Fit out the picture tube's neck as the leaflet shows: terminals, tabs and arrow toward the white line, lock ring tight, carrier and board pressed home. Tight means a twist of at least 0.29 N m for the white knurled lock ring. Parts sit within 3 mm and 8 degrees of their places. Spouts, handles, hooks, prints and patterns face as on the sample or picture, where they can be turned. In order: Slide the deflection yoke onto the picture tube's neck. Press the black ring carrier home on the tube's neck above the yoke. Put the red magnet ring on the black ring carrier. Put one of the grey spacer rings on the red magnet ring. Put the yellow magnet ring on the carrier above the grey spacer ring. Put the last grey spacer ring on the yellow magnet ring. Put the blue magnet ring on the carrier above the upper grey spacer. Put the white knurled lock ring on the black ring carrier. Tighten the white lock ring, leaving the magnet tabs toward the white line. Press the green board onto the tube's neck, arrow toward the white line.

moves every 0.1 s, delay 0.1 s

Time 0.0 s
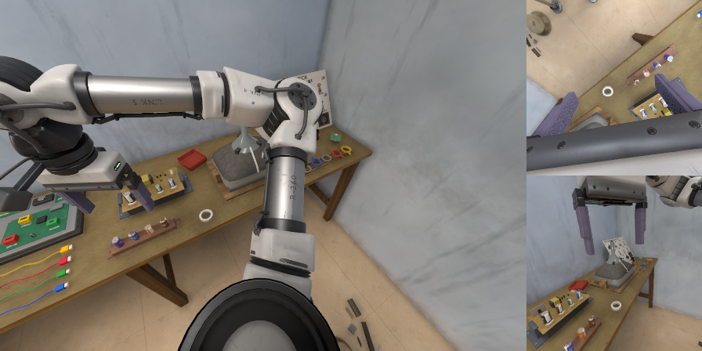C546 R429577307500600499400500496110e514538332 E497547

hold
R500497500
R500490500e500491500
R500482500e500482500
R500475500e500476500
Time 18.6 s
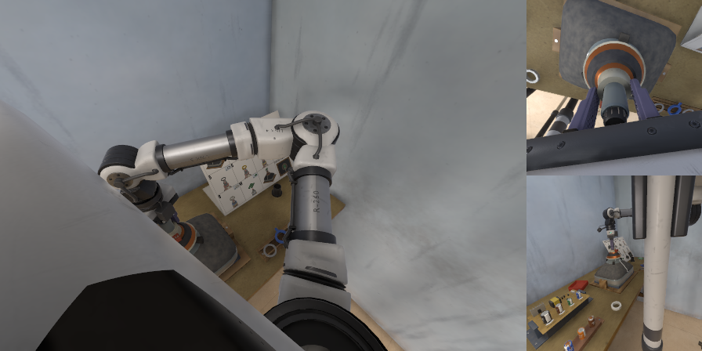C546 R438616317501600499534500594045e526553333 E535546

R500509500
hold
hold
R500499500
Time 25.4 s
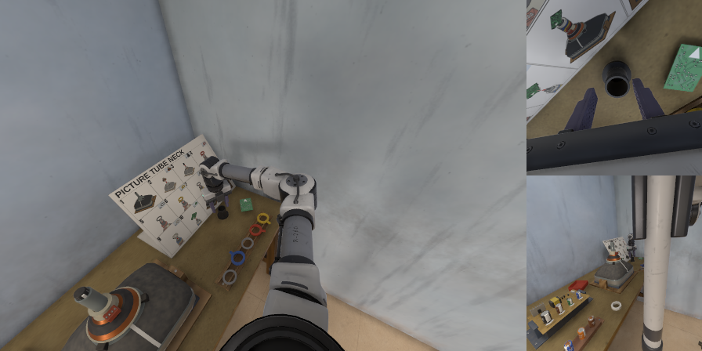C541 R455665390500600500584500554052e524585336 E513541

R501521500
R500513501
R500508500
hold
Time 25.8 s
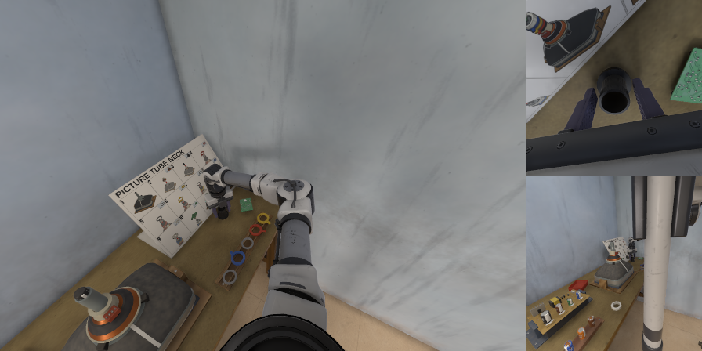C541 R456672390500600500584500554052e523589335 E513541

hold
R500500500
R500500500500500500473
hold
hold
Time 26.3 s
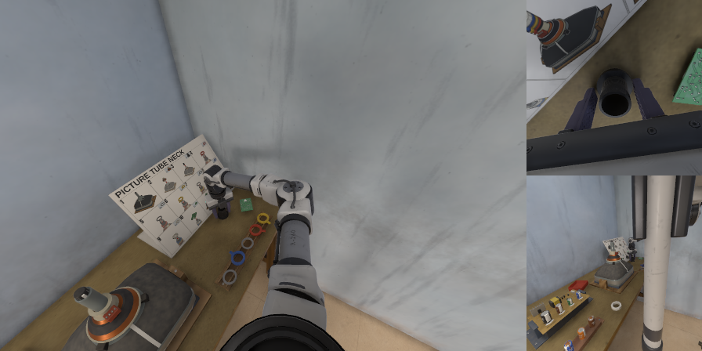C541 R456673390500600500584500554046e523589335 E513541

hold
hold
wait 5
R500493500
R500483500
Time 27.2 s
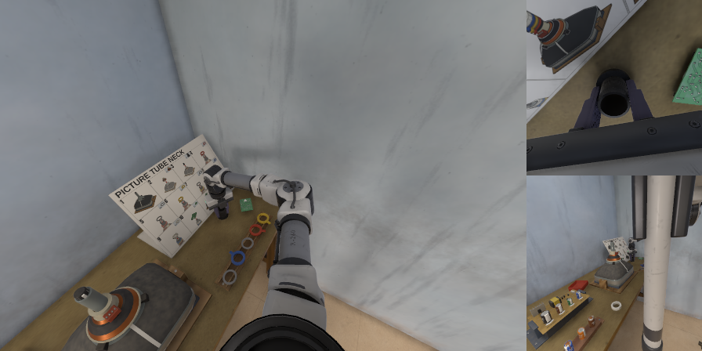C541 R456672390500600500584500554034e523589335 E513541

R499470499
R498461496
R496452490
R494448484
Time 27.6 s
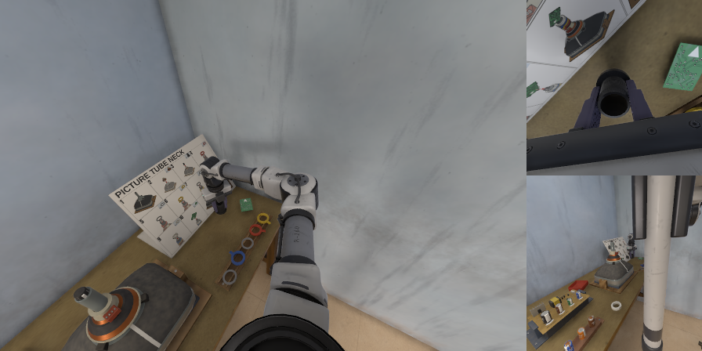C541 R455657388500600500584500554034e526580336 E513541

R491447478
R489449473
R487452469e505476498
R485455465e503478498
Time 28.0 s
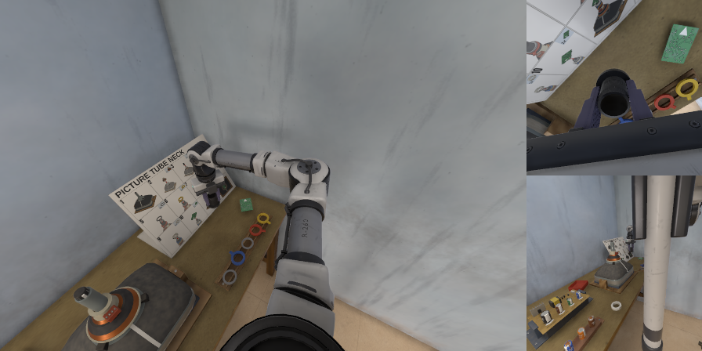C541 R450636378500600500584500554034e530569335 E513541

R484458461e501479498
R483460459500501500500
R482464457
R481466455
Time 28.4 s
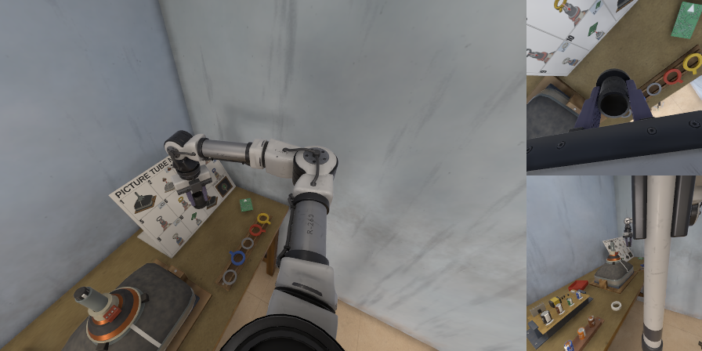C541 R443620362500600500585500553034e530560334 E513541

R481468454
R480469453
R480470453
R479471453
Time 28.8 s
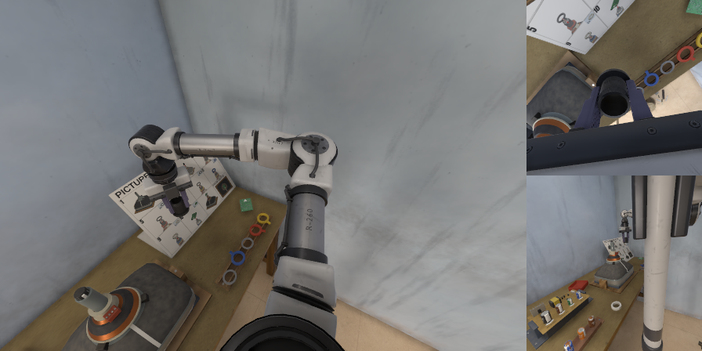C541 R435608343500600500585500553034e526552333 E513541

R479473452
R479475451
R479478449e474485499
R478480448e472487499
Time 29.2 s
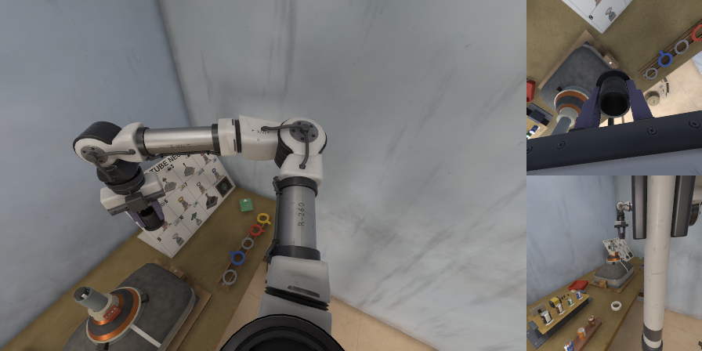C541 R427597323500600500585500553034e517544333 E513541

R477485447
R477490447e463495499
R477496448e460506502
R479500451e460505500
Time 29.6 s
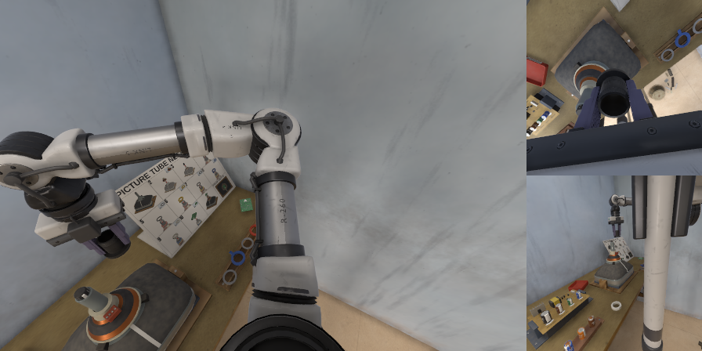C541 R418593302500600500585500553034e502542332 E513541

R482503458
R486504466
R490506477
R494507486
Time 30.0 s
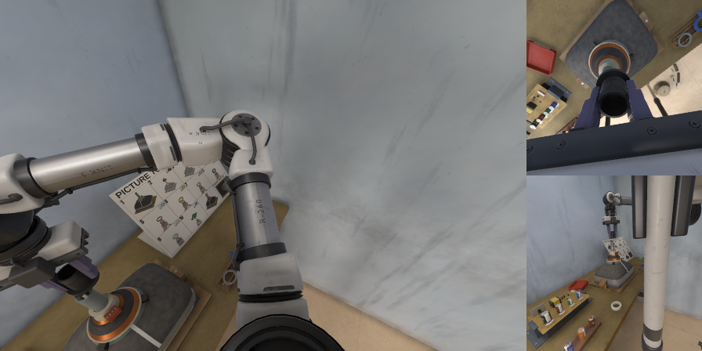C541 R411595287500600500585500553034e491542331 E513541

R498505494
hold
R500500500
hold
hold
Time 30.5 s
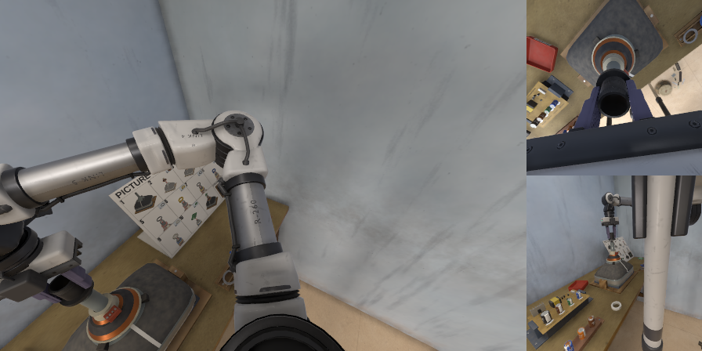C541 R411596285500600499585500553034e489542331 E513541

R499503501
R499505501
R500508500
R500510500
R500512500
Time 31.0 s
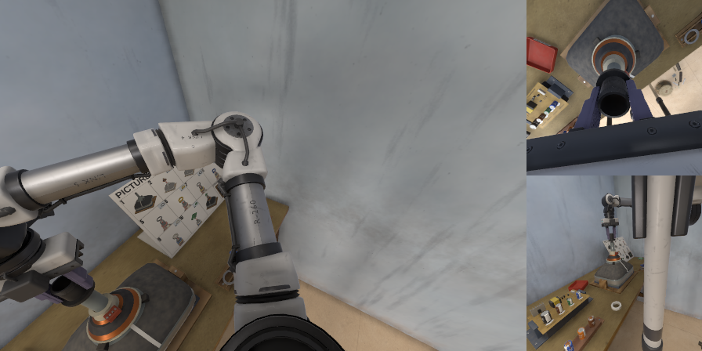C541 R411598285500600499585500553034e489543331 E513541

R500512500
R500514500
R500516500
R500518500
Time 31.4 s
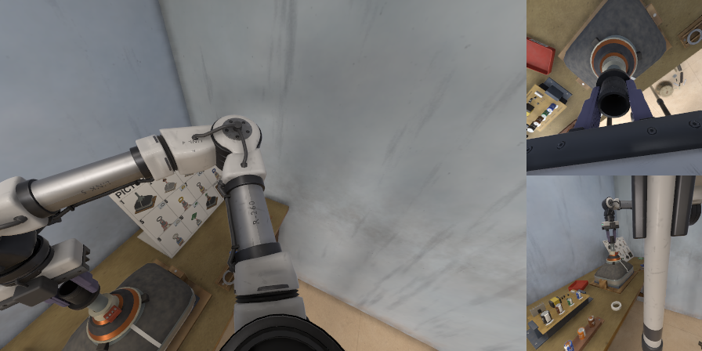C541 R410604286500600500585500553034e489545332 E513541

R500519500
R500519500
R500518500
R500516500
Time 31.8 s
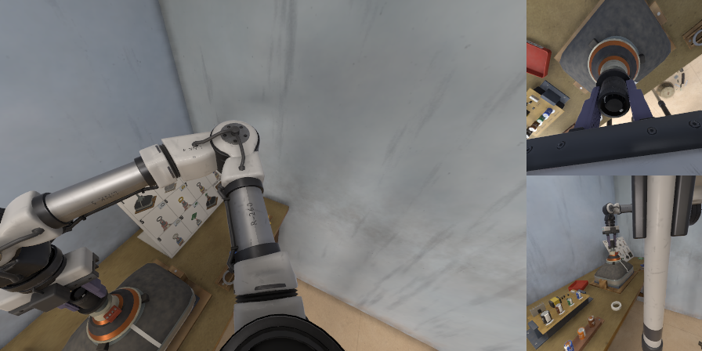C541 R411611286500600500585500553034e488548333 E513541

R500514500
R500513500
R500511499
R500509499e499508502
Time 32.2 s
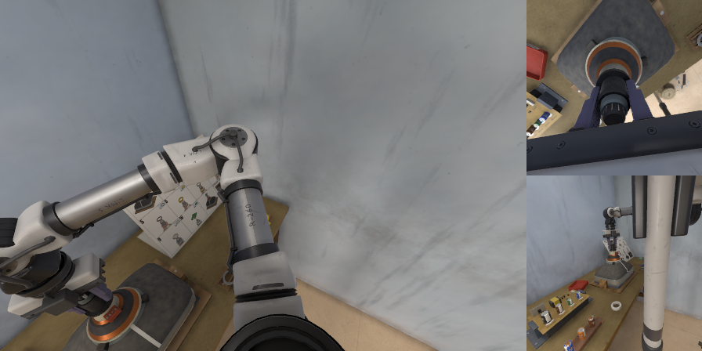C541 R410616286500600500585500553035e488550333 E513541

R500509499
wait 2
R500506500
R500503500
R500501500
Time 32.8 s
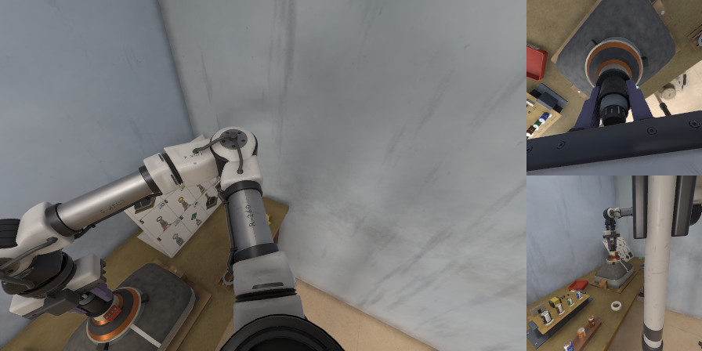C541 R410616286500600500585500553034e488551333 E513541

R500499499
hold
hold
R500499500500500500510
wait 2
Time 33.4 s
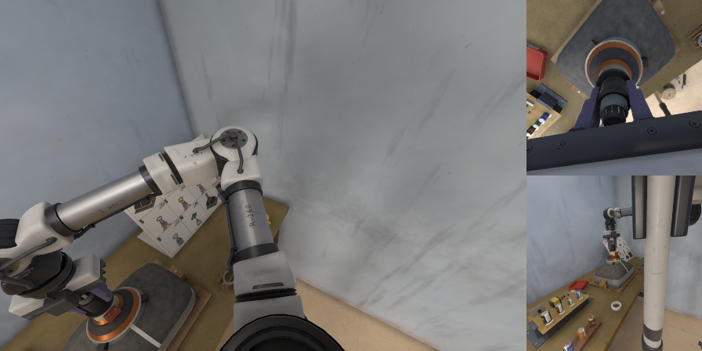C541 R411616286500600499585500553034e488551333 E513541

hold
hold
hold
R500493500
R500484500500499500500
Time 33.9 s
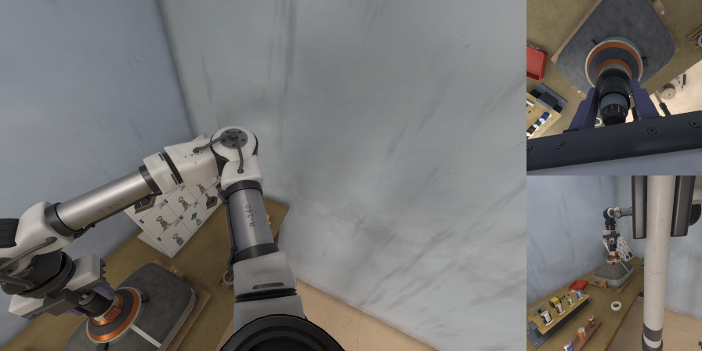C541 R411615286500600499585500553044e488550333 E513541

R500473500500497500500
R500465500500494500526
R501462502500491500500
R503464504500489500500
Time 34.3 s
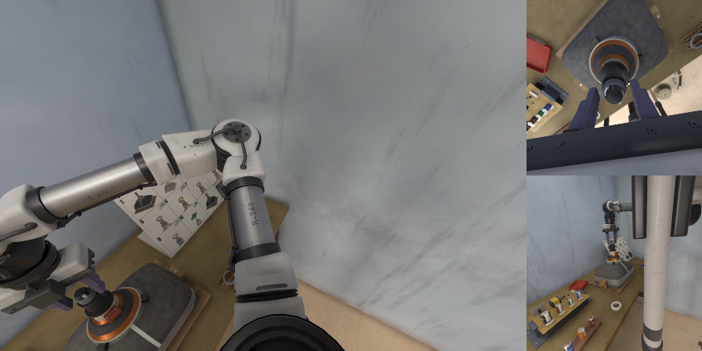C541 R411602286500600500580500560044e489545332 E513541

R509473510500489499500
R516482516500489499500
R524494524500489500500e531509507
R531503530500488500500e540516509
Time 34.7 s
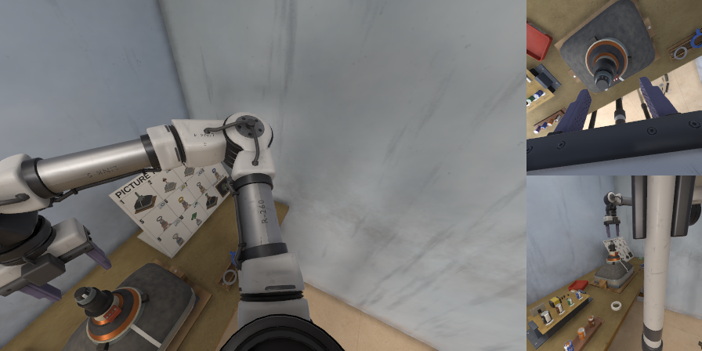C541 R417594292500600499570500571070e497544333 E513541

R536513535500488500500e547523509
R537518537500489500500
R538523536500489500500
R537526536500489499500
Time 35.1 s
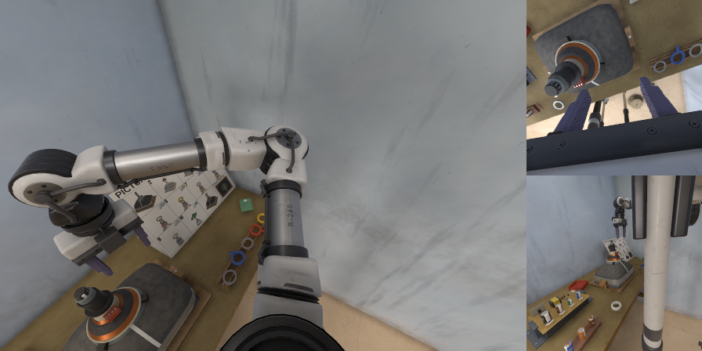C541 R431600306500600499558501582070e517553335 E513541

R536528535500489499500
R535528535500489500500
R535529534501488500500
R535530534501488500500
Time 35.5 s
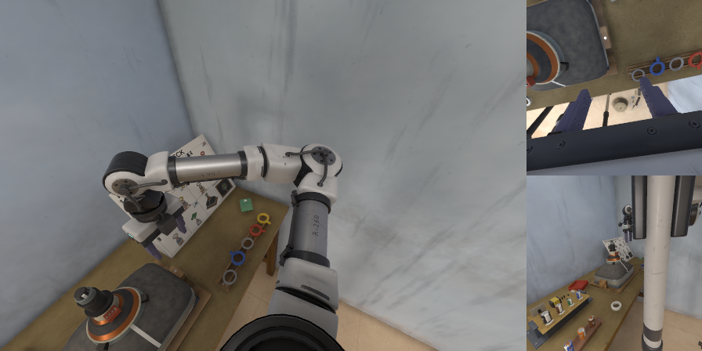C541 R446612320500600499544501590070e535564333 E513541

R534531534500488500500
R534531534500489500500e536525485
R534531534500489499500
R534532534501489499500
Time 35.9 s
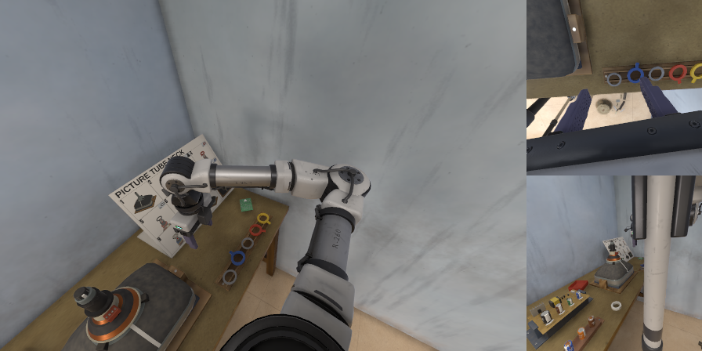C541 R460624334500600499529501596070e550573327 E513541

R534532534501488500500
R534532533500488500500
R533533533500489500500
R532534532500489500500
